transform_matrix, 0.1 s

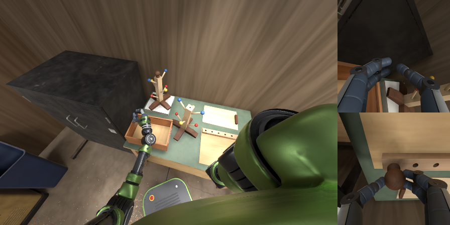R 224 -737 79, 37 -20 -91, 48 88 0, 30, tips 0 -22 144, 12 26 146, -12 24 146. L 639 16 227, 93 31 -21, 36 -59 72, 10, tips 0 14 145, 12 -13 147, -12 -14 147. Camera 101 -29 882, 56 -21 -80, -36 -93 0
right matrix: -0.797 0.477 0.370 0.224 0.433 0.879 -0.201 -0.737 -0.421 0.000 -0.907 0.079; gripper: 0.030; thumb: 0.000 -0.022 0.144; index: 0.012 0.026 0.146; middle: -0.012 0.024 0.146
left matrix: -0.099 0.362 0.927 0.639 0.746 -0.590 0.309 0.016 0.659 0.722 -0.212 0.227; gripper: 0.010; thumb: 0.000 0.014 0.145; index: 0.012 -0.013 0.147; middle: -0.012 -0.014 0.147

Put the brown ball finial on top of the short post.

right matrix: -0.808 0.454 0.374 0.229 0.413 0.891 -0.190 -0.732 -0.420 0.001 -0.908 0.107; gripper: 0.015; thumb: 0.000 0.009 0.128; index: 0.012 -0.002 0.135; middle: -0.012 -0.004 0.135
left gripper: 0.011; index: 0.012 -0.013 0.146
